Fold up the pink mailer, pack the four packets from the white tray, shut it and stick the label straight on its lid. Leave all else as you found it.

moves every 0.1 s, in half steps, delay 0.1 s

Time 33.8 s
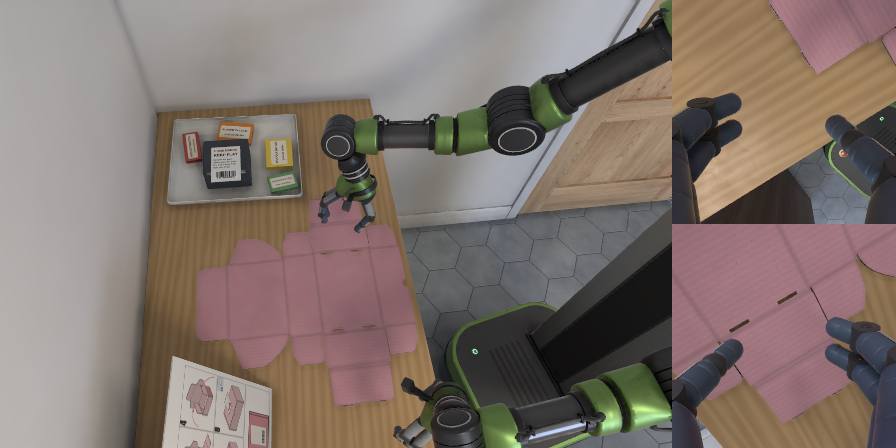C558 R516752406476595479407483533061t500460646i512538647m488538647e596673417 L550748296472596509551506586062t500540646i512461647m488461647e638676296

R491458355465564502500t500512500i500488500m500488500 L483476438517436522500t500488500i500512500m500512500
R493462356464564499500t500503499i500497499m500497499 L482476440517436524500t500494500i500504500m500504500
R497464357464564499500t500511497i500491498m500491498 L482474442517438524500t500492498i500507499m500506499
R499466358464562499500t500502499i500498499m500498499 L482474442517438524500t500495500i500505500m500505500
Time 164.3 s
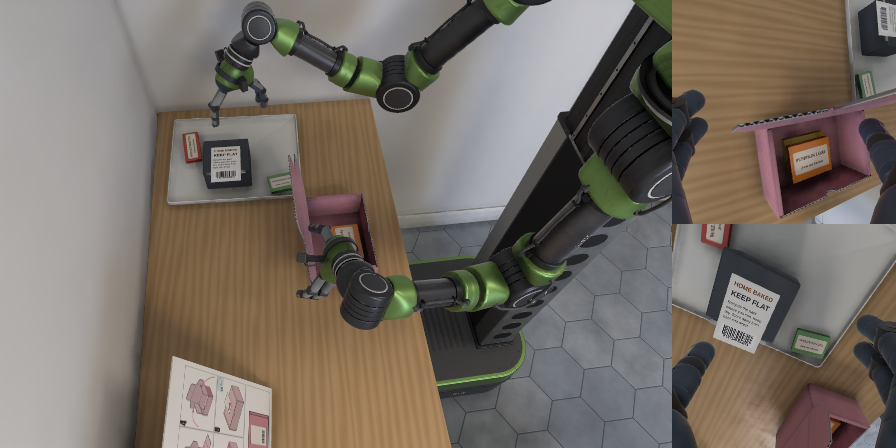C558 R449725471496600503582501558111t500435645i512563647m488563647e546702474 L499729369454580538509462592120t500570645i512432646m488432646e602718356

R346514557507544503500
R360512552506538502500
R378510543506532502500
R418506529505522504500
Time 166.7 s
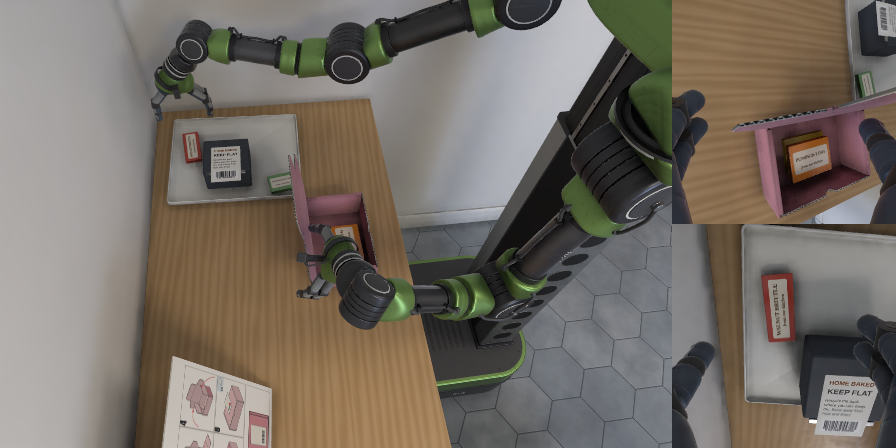C558 R414743484498600508596500526111t500435645i512563647m488563647e519687477 L499729369454580538508462592120t500570645i512432646m488432646e596731355

R503554499e496550500 Le469548490
R504552500e496550500 Le468548490
R504550500e496550500 Le468546490
R504546500e496548500 Le466544489
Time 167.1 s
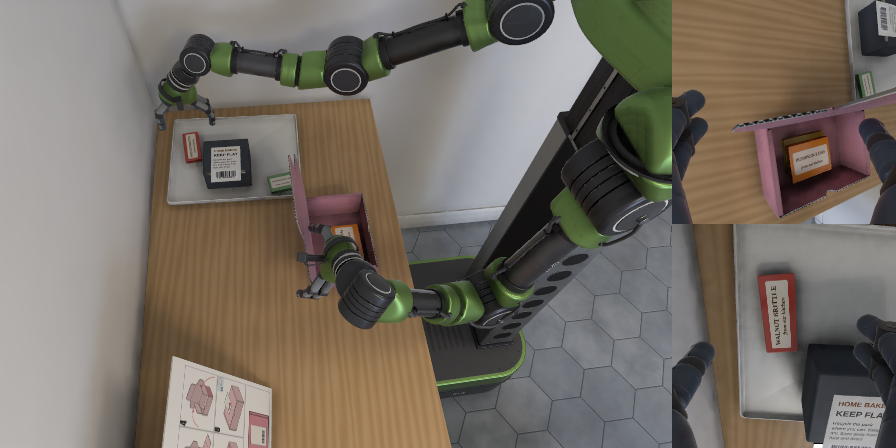C558 R414753484498600508596500527111t500435645i512563647m488563647e519695477 L499729369454580538508462592120t500570645i512432646m488432646e592739353

R503542499e496544500 L503500499e468540490
R503536499e496536500 Le471534491
R503530499e496528500 Le477528493
R504522500e496520500
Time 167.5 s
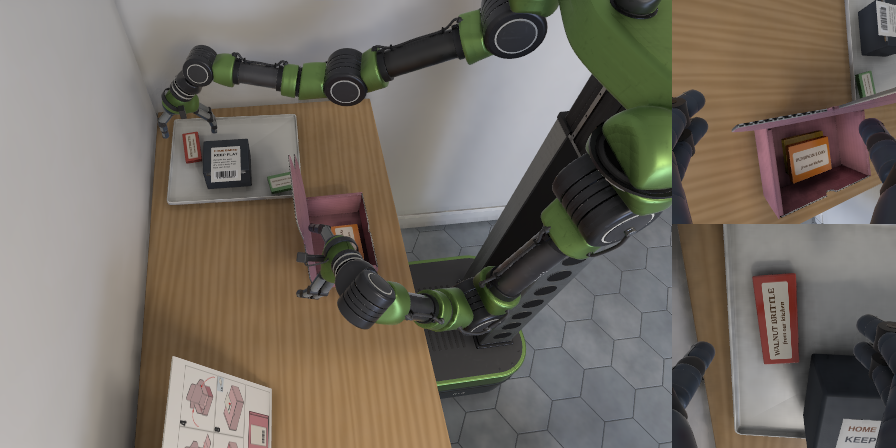C558 R414760484498600508596500526111t500435645i512563647m488563647e519704477 L499729369454580538509462592120t500570645i512432646m488432646e587745352

R504514500e496510500
Re496502500
hold
hold
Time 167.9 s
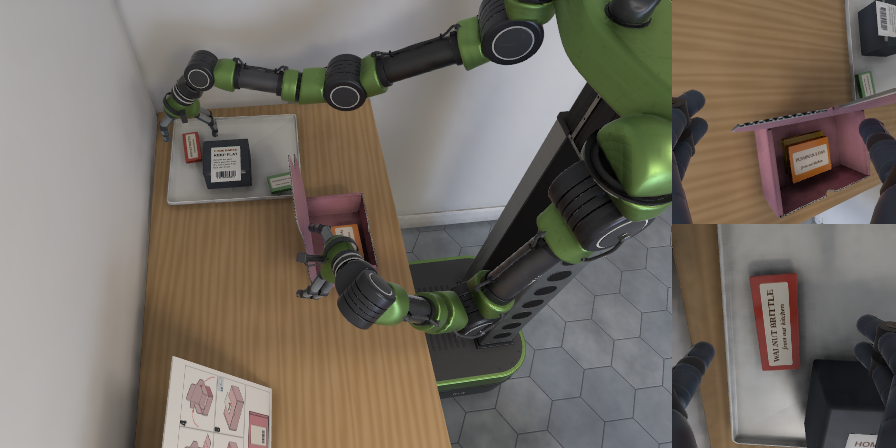C558 R414763484498600508596500527111t500435645i512563647m488563647e519707477 L499729369454580538508462592120t500570645i512432646m488432646e585748351

hold
R503504499t500505500i500496500m500495500
R503510499t500512500i500489500m500488500
R501514498500502500500t500512500i500489500m500488500
R501514498t500512500i500489500m500488500
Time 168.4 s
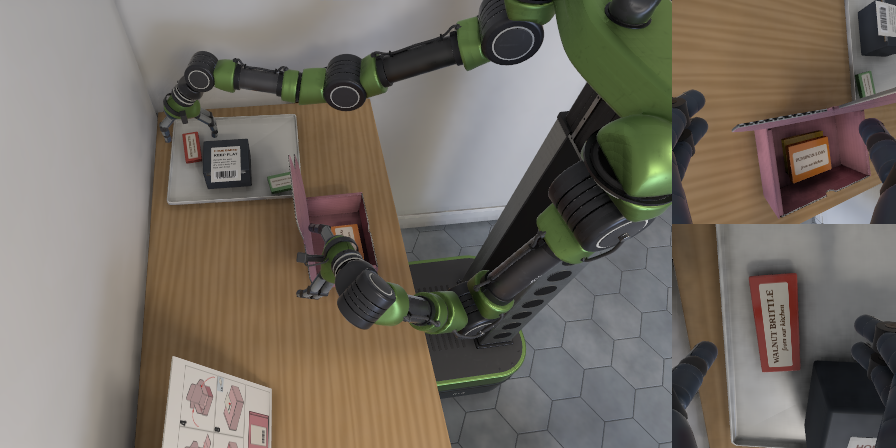C558 R414764484498600508596500526103t500440645i512560647m488559647e519707477 L499729369454580538509462592120t500570645i512432646m488432646e585748351

R501516498t500512500i500489500m500488500
R503518499500502500500t500512500i500488500m500488500
R503520499t500512500i500488500m500488500
R503526499t500502500i500499500m500498500
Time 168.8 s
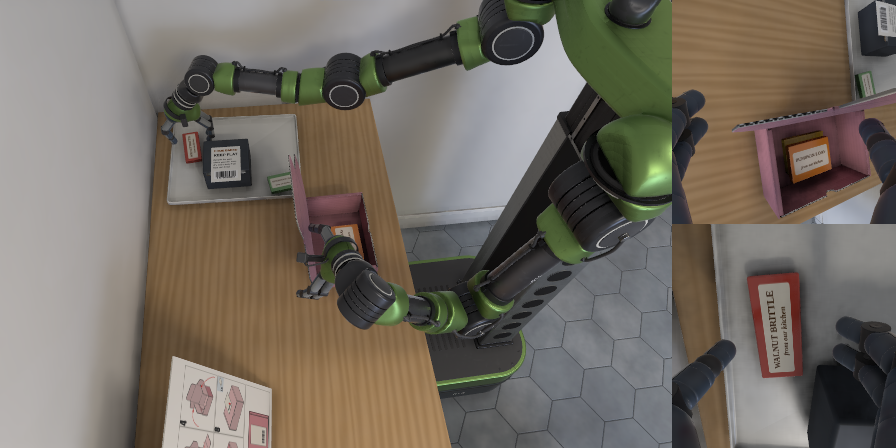C558 R413767484498600508597500526074t500455645i512546647m488544647e518706477 L499729369454580538509462592120t500570645i512432646m488432646e585748351

R503536499t500510499i500493499m500492499
R503542499t500501500i500499500m500499500 L502500501
R503532499t500511498i500491499m500492499
R504518500t500499500i500497500m500499500
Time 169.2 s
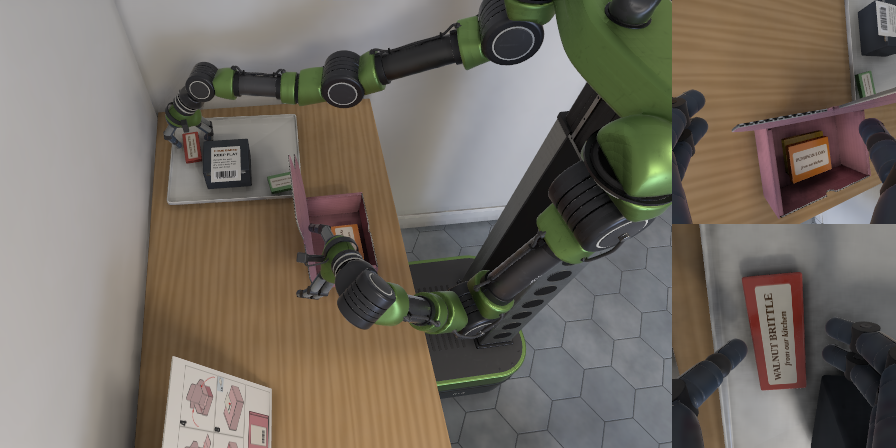C558 R413773484498600508597500525057t500463645i512539646m488537646e517704477 L499729369454580538509462592120t500570645i512432646m488432646e585748351

hold
hold
Rm500502501
hold
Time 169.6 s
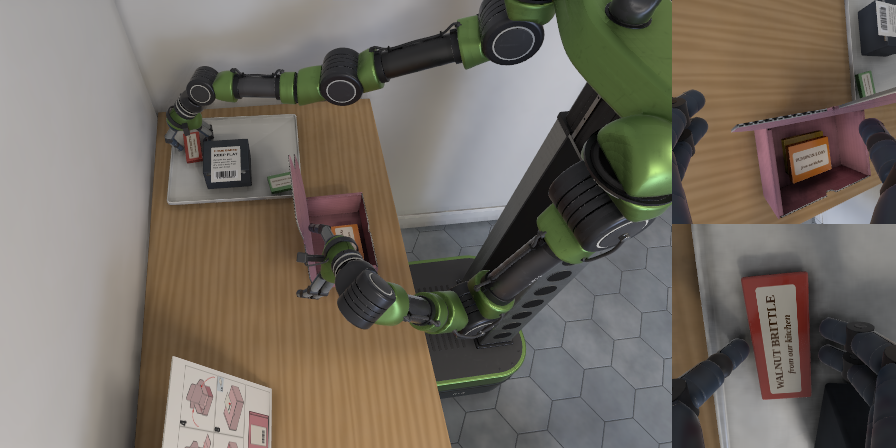C558 R413775484498600508597500525055t500463645i512536646m488535646e516702477 L499729369454580538509462592120t500570645i512432646m488432646e585748351

Rt500504500i500496500m500497501
Rt500512500i500488500m500489500
Rm500489500
Rt500501500i500499500m500498500
Rt500505499i500496499m500496500
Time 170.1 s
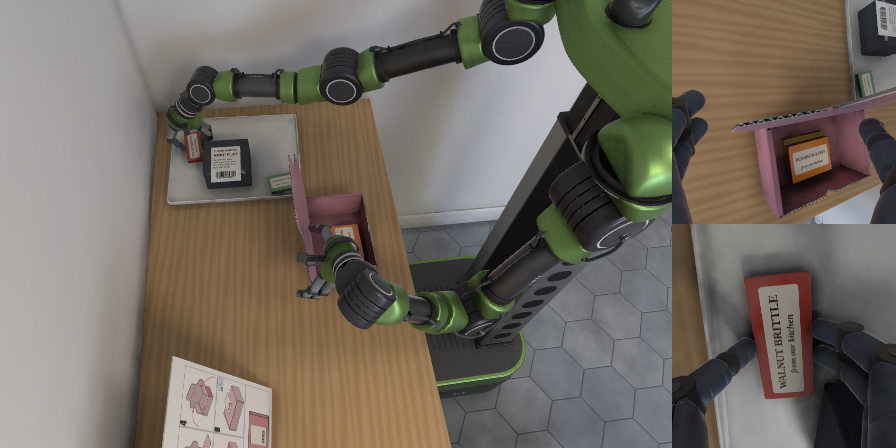C558 R413775484498600508597500525042t500470646i512529647m488529646e516702477 L499729369454580538509462592120t500570645i512432646m488432646e585748351

Rt500511497i500492498m500492499
Rt500515496i500489497m500490498
Rt500513496i500489497m500489497
Rt500514496i500486497m500487497
hold
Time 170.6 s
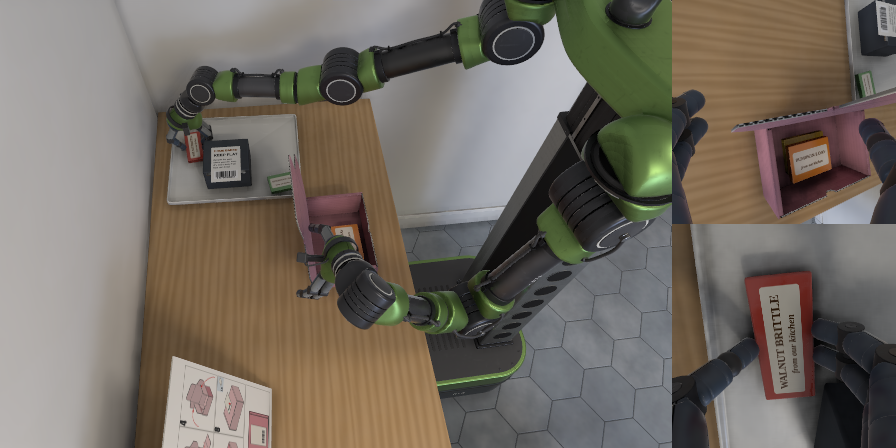C558 R413775484498600508597500525040t500472645i512529646m488529646e516702477 L499729369454580538509462592120t500570645i512432646m488432646e585748351

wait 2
R504496500
R504472501
R502444505
R504430517499494502500
R512432530497488503500
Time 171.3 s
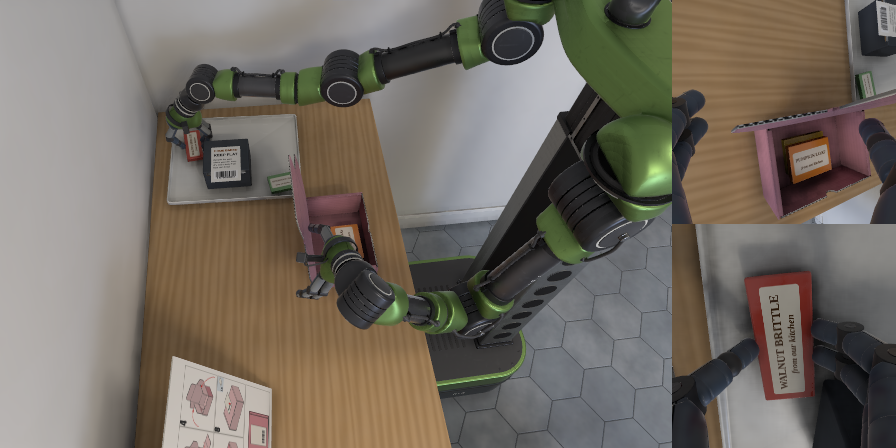C558 R413772484498600508597500525040t500472645i512529646m488529646e517704477 L499729369454580538508462592120t500570645i512432646m488432646e585748351

R531438542494478504500
R555442547494472504500
R591448537494464504500
R623450521496460505500
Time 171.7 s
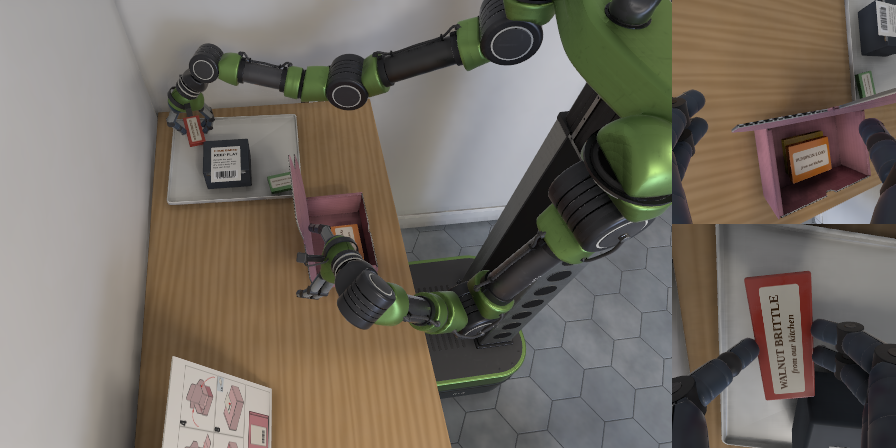C558 R416762490495600506594502534040t500472645i512529646m488529646e521711481 L499729369454580538509462592120t500570645i512432646m488432646e585748351

R651456498495456507500
R669462477496454505500
R677470458496454505500
R678478444499454504500
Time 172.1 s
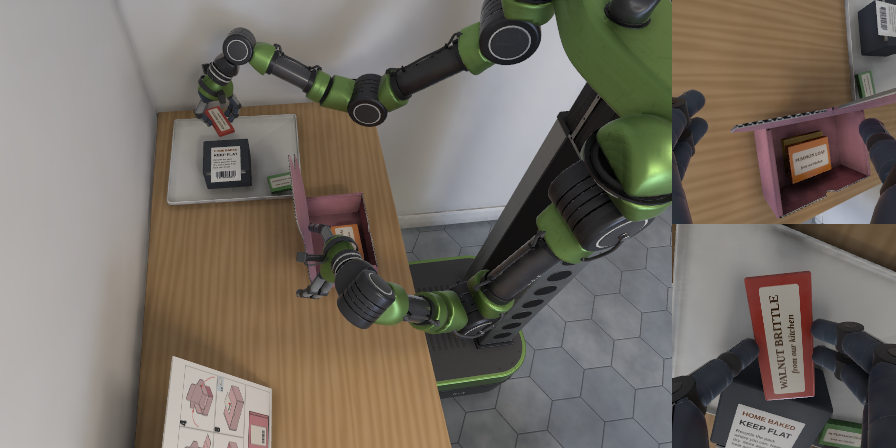C558 R437755491490600502584507554040t500472645i512529646m488529646e537729483 L499729369454580538509462592120t500570645i512432646m488432646e585748351

R675484430499454504500
R671488422499454502500
R668492414499454502500
R664494407501454503500
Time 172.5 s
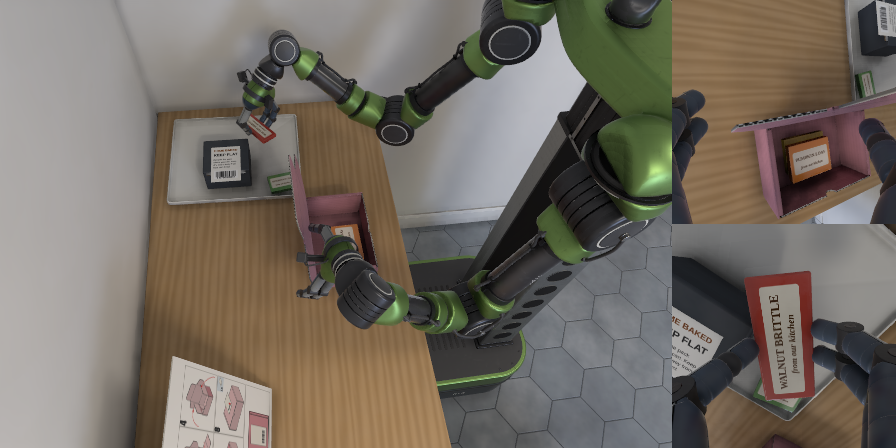C558 R464752481487599499568510573040t500472645i512529646m488529646e556742479 L499729369454580538509462592120t500570645i512432646m488432646e585748351

R660498401502454501500
R656498395502454501500
R647500385502454501500
R636502374503454499500
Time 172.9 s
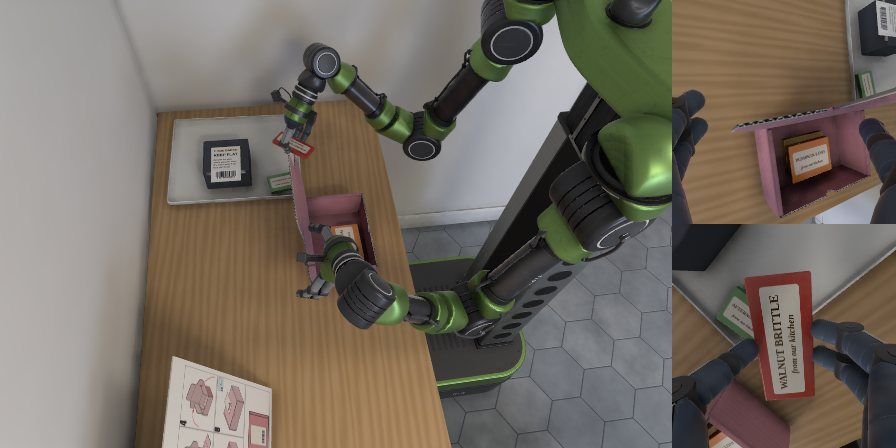C558 R489751466485599497548510587040t500472645i512529646m488529646e574750474 L499729369454580538509462592120t500570645i512432646m488432646e585748351

R616502358503452499500
R597504347505452498500
R574506335506452496500
R555506328508452497500
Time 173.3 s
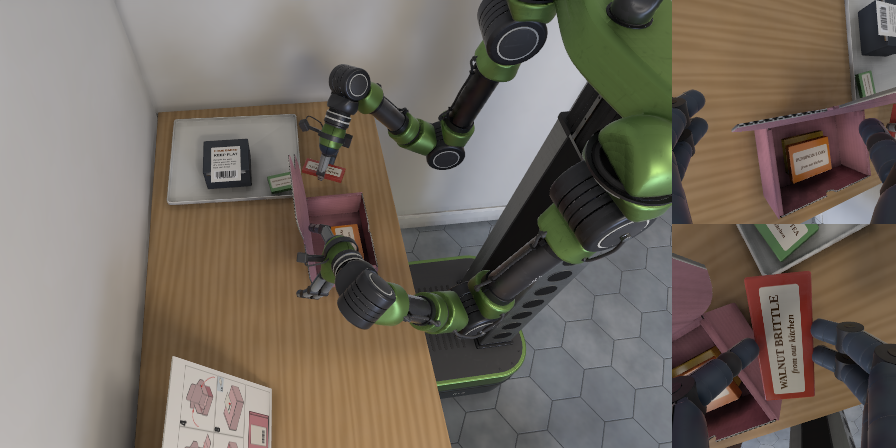C558 R508752445486599496524508597040t500472645i512529646m488529646e586752469 L499729369454580538509462592120t500570645i512432646m488432646e585748351

R539508331508454495500
R527508339507458494500
R520514364507464494500
R515524392504470495500
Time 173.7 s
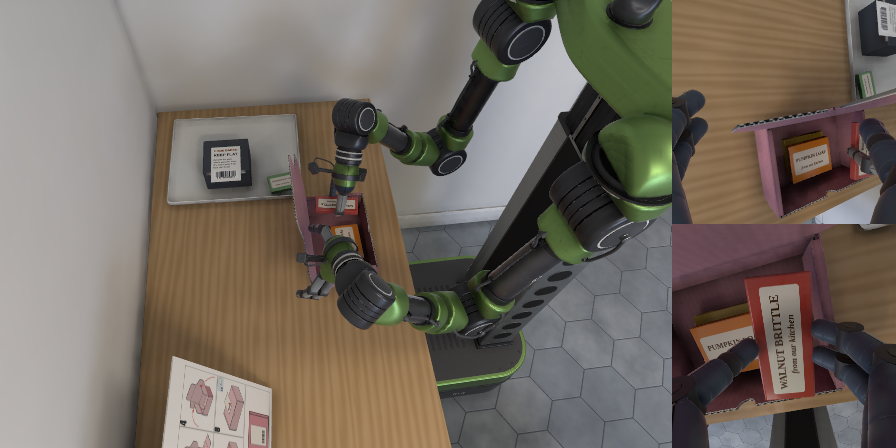C558 R514753419489599498499502600040t500472645i512529646m488529646e583752463 L499729369454580538509462592120t500570645i512432646m488432646e585748351

R509550431503480497500
R507570464
R504572484
R503560497
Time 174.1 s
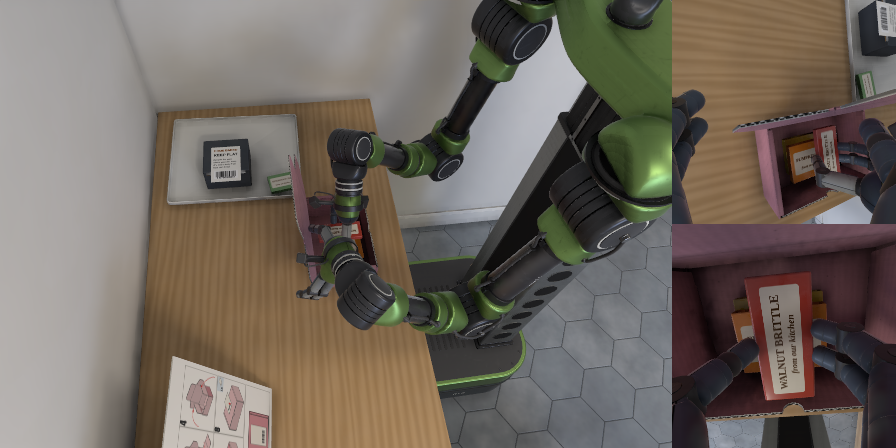C558 R516759405491600500486499599040t500472645i512529646m488529646e581751459 L499729369454580538509462592120t500570645i512432646m488432646e585748351

R502538501
R502520501
hold
hold
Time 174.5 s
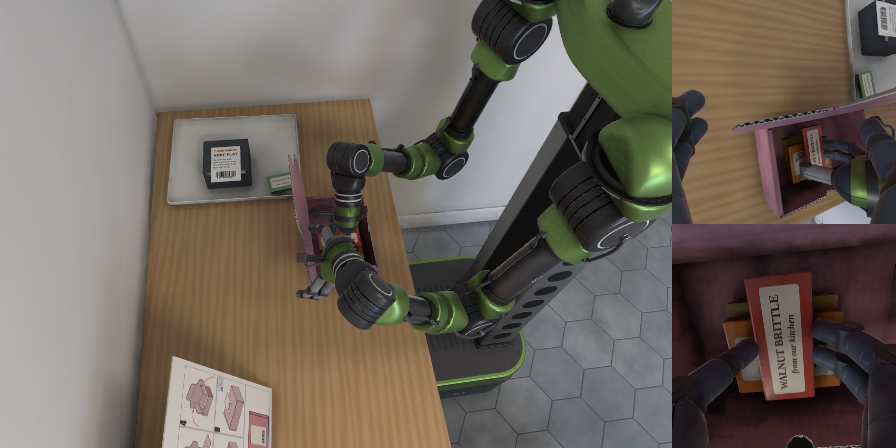C558 R516767404491600499486500599040t500472645i512529646m488529646e584752461 L499729369454580538509462592120t500570645i512432646m488432646e585748351

hold
Rt500507499i500493499m500494499
Rt500499500i500499500m500499500
Rt500499500i500501500m500502500
Rt500498500i500503500m500503500
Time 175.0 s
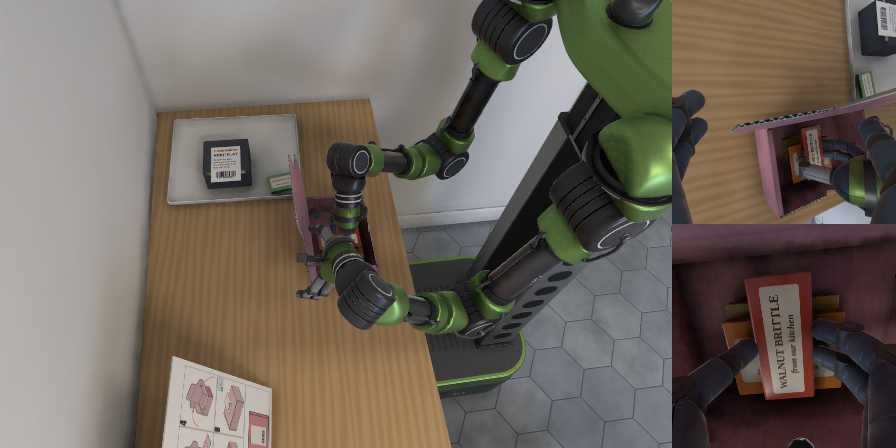C558 R516767404491600499486500599041t500471645i512529647m488529646e585752461 L499729369454580538509462592120t500570645i512432646m488432646e585748351

Rt500497500i500504500m500505500
Rt500492500i500509500m500509500
Rt500489500i500510500m500513500
Rm500514500
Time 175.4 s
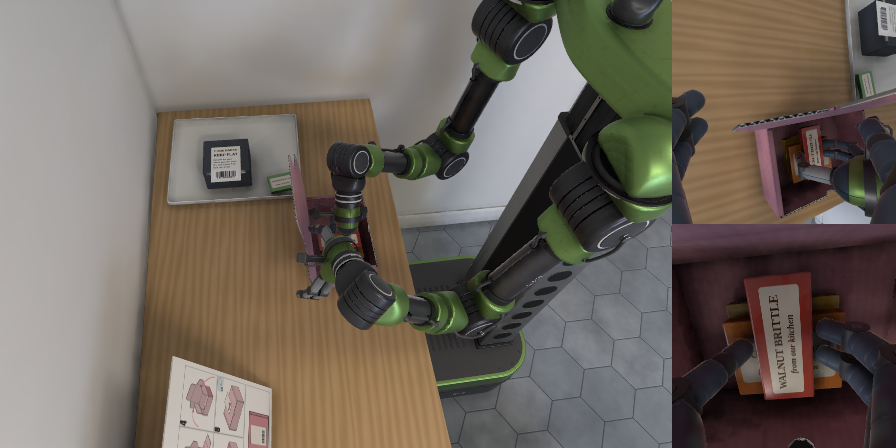C558 R516767404491600499486500599052t500465645i512535647m488534646e585752461 L499729369454580538509462592120t500570645i512432646m488432646e585748351

Rm500512500
Rm500508500
hold
Rm500502501
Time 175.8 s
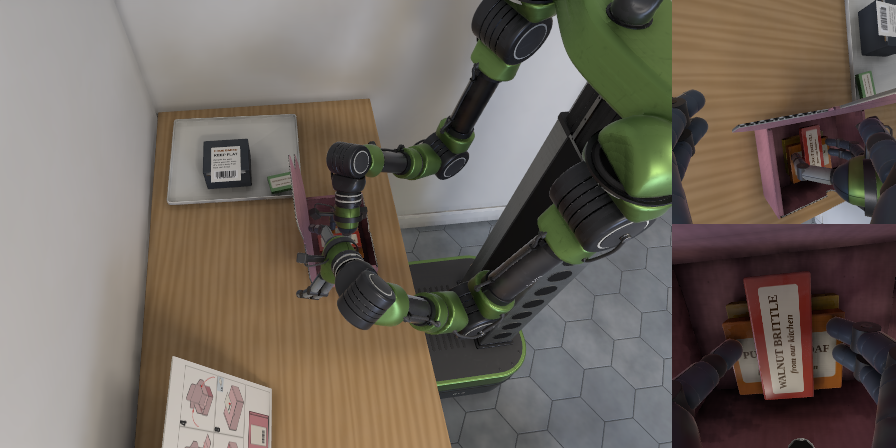C558 R516767404491600499486500599068t500458645i512541647m488546646e585752461 L499729369454580538509462592120t500570645i512432646m488432646e585748351

Rm500500501
Rm500498501
Rm500497501
Rm500497500
Rm500496500
Rm500495500 L502500501
R502496501m500495500
R502488501m500495500e500490500 Le507492503
R502480501m500495500e500482500 Le511486504
R502472501m500498500e500472500 Le518478505
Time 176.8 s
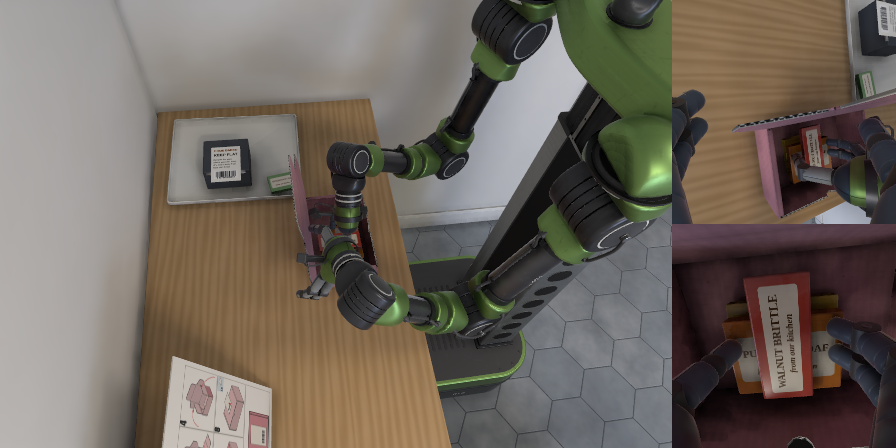C558 R516767404491600499486499599066t500458645i512541647m488542647e584751461 L499729369454580538509462592120t500570645i512432646m488432646e585748351

R502466501m500499500e500466500 Le521474506
R502460501m500501500e500460500 Le525468507
R502454501e498454499 L502500501e527462508
R502450501e498450499 Le529458509
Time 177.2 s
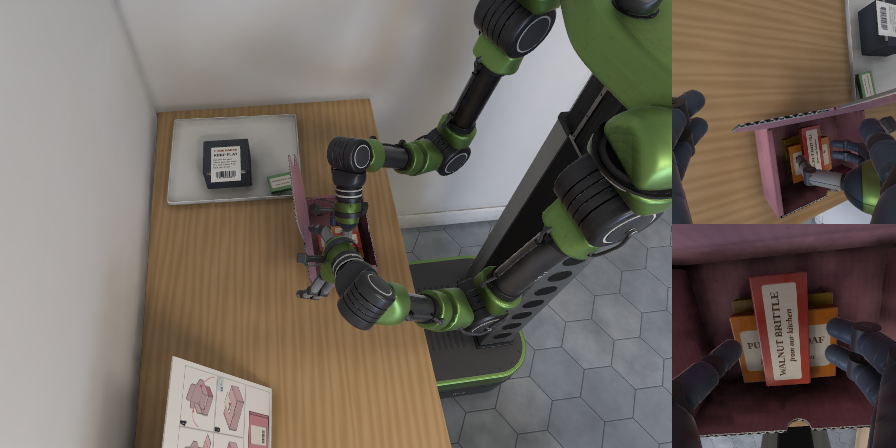C558 R516762404491600499486500599065t500458645i512541647m488540647e584747461 L499729369454580538509461592120t500570645i512432646m488432646e588744352

R502446501e498446499 Le531456510
R501444503e498444499 Le531452510
R501442503e498442499 Le529450509
R501440503e498442499 Le529450509
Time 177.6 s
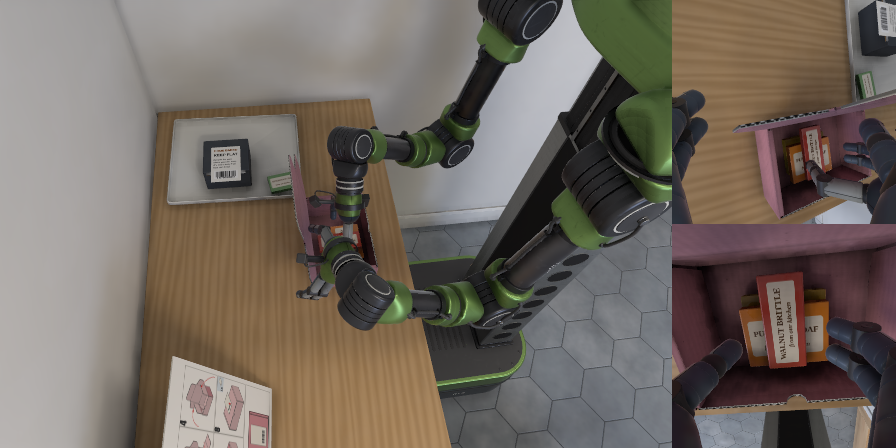C558 R516754404491600499486500599066t500458645i512541647m488541647e584738461 L499729369454580538509461592120t500570645i512432646m488432646e593737354

R502440501e498442499 Le527448508
R502442501e498442499 Le525448507
R502444501e500442500 Le523448507
R502448501e500446500 Le521450506
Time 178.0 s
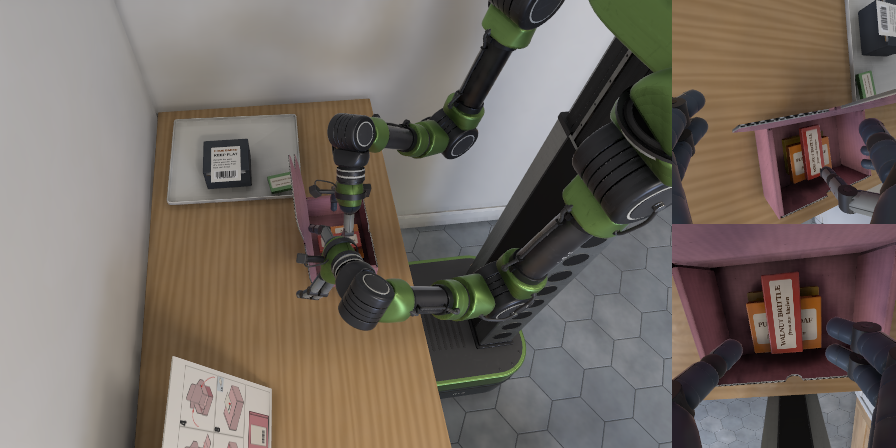C558 R516744404491600499486500599066t500458645i512541647m488541647e584729461 L499729369454580538509461592120t500570645i512432646m488432646e597729355

R502452501e500452500 Le517454506
R502458501e500458500 Le513460505
R502464501e498464499 Le511466504
R502470501e498472499 L504498501
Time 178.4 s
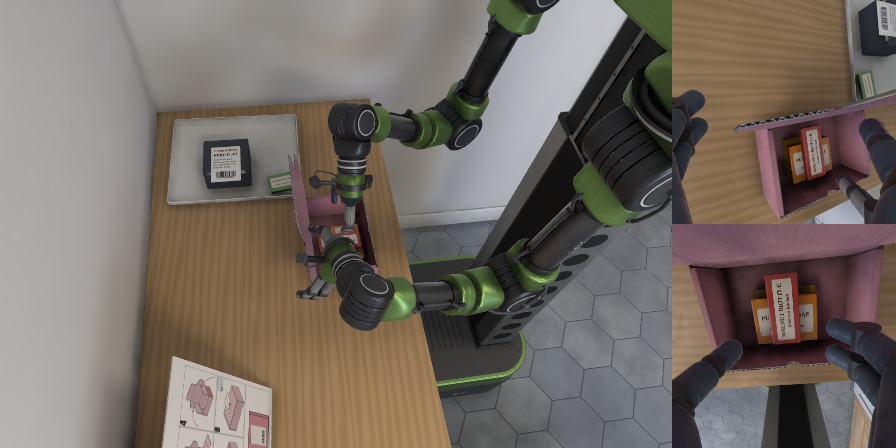C558 R516737404491600499486500599066t500458645i512541647m488541647e585721461 L499730369454580538509461592120t500570645i512432646m488432646e600721356

R502478501e498480499 L504496501
R502486501e498488499
hold
hold
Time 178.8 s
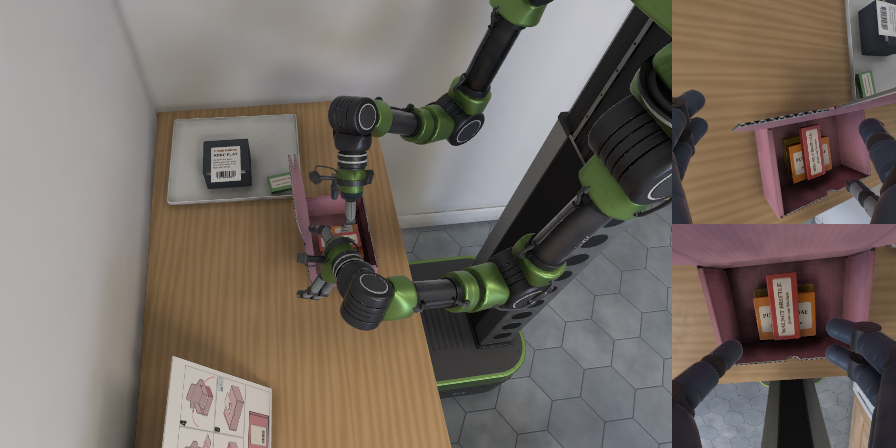C558 R516733404491600499486500599066t500458645i512541647m488541647e585717461 L499729369454580538509461592120t500570645i512432646m488432646e602718356

hold
R497512542500498500500
R492528583500496500500
R480548621500494500500
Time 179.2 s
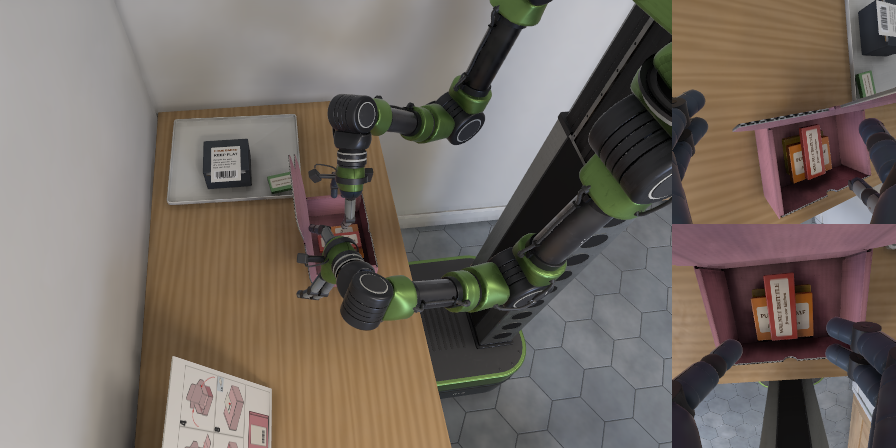C558 R516734407491600499485500599066t500458645i512541647m488541647e585717462 L499729369454580538509461592120t500570645i512432646m488432646e602718356

R469564642500494500500 L501498503
R455574650499492502500
R448580652499492504500
R444582648
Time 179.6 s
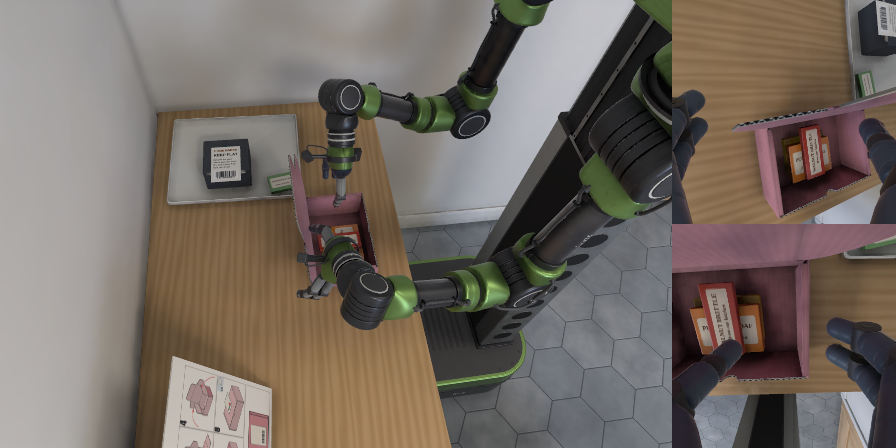C558 R510744429491600498482500598066t500458645i512541647m488541647e590718467 L499729369454580538509462592120t500570645i512432646m488432646e602718356

R443580643500494504500
R436572628501494503500
R429566608502492501500
R420554581501492498500
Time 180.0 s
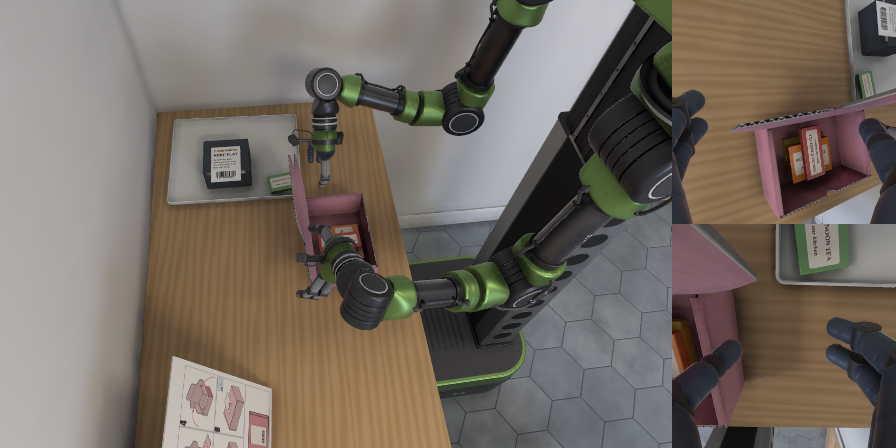C558 R501756450490599497478501598066t500458645i512541647m488541647e588718470 L499729369454580538509462592120t500570645i512432646m488432646e601718356

R417544556502494494500
R421528528504494491500
R429514507506494490500
R444496485506494490500
